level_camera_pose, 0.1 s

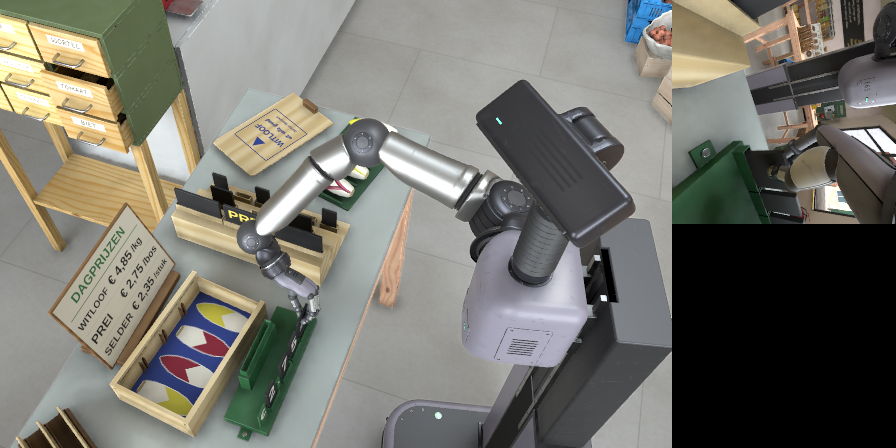R -65 1208 669, -1 90 -44, 96 -11 -24, 0, tips 13 32 104, 18 45 106, 3 45 105, -10 45 101. Base. Camera 2123, 0 80 60, 100 0 0
R484802417499590456596489476000t500500500i500500500m500500500r500500500 B500500500

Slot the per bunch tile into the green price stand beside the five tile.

Rt502514495i499492497m500497498r500499500
